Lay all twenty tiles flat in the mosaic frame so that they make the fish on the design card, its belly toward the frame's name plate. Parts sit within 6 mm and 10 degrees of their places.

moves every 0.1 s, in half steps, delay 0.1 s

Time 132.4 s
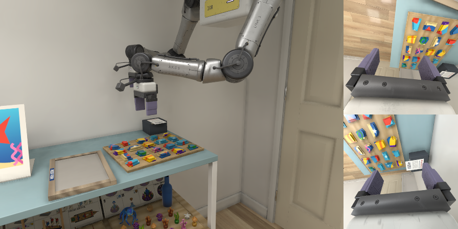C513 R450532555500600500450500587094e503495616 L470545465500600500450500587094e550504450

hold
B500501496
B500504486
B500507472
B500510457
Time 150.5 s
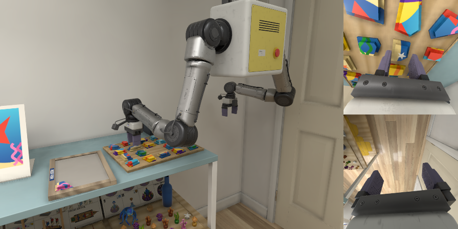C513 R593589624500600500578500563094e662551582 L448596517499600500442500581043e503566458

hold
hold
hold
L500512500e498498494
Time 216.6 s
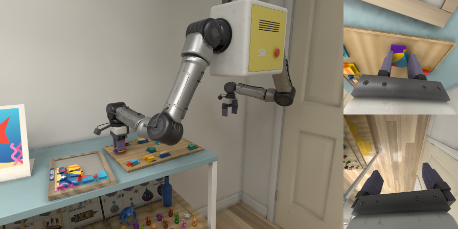C513 R593589625500600500578500563094e662551581 L432596507499600500450500587036e488558447

L474482425499568498500
L471488412500584500500
L469494406500590500500
L466498405500590500500
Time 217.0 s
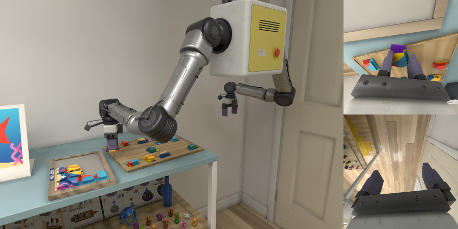C513 R593589625500600500578500563094e662551581 L428592492500600500496500600036e482547431

L468500407500592500500
L468500407500592500500
L469500406500592500500
L469500408500588500500
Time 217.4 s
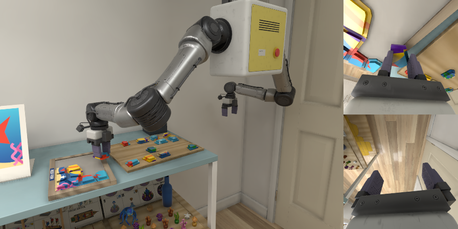C513 R593589625500600500578500563094e662551581 L421592471500600500560500580036e478531414

L475504426500572500500
L483506448500552500500
L491512472498528501500
L497516490497510500500
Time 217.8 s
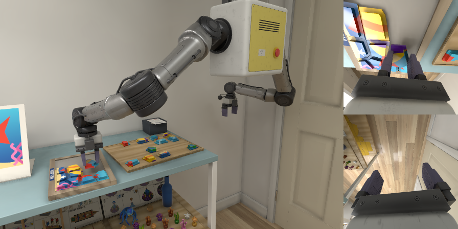C513 R593589624500600500578500563094e662551581 L416592456500600501591500542036e476519407

L500514500
L500510503500500500500
L500506500
hold
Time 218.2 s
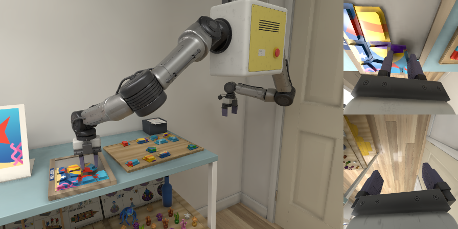C513 R593589625500600500578500563094e662551581 L415595454500600500594500534036e475520407

hold
hold
L500502500
L500506500
L501510502
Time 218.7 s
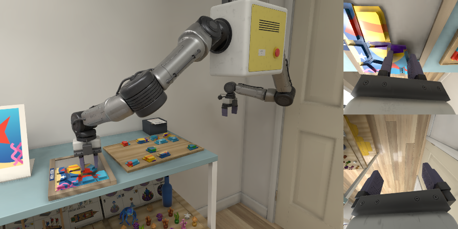C513 R593589625500600500578500563094e662551581 L415596454500600500594500534036e476520408

L501512502
L500510500
L499510498
L500508497
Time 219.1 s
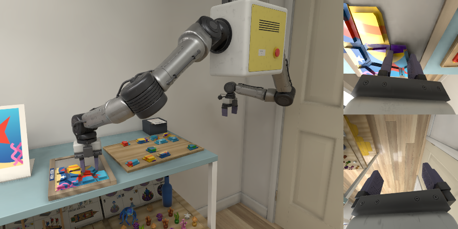C513 R593589625500600500578500563094e662551581 L415598454500600500594500534036e476521408

L500508497
L498506494
L496504495
L499502498
